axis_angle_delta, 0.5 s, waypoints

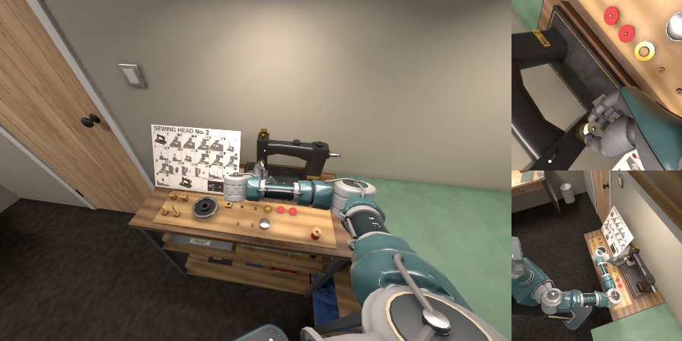R 604 -231 175, 87 -49 0, -17 -30 -94, 16, tips 16 30 124, 24 61 125, 6 62 126, -10 40 63, -21 40 57. Base. Head -21 44. Camera 131 -32 653, 68 -25 -69, -35 -94 0

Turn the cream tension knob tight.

position: 0.0 -0.1 -0.1; rotation: 0.87 -0.50 0.01 52.8; gripper: 0.1; thumb: 0.0 2.0 -0.6; index: -0.2 -0.9 -0.3; middle: 0.0 -1.1 -0.4; ring: 0.0 0.0 -0.5; little: 0.0 0.1 -0.4
base: 0.0 0.0 0.0
